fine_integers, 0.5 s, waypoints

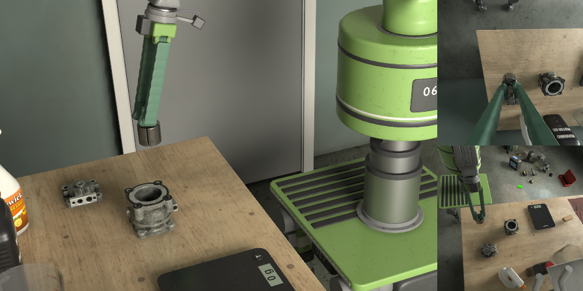R 129 -730 160, 3 -27 -96, 99 11 0, 14. Camera 1480 -1014 833, -83 28 -49, 35 94 -5
12931,-73037,15953,19521,21800,-2655,1436

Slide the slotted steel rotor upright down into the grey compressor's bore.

26445,-77078,16344,17827,23047,-2466,0
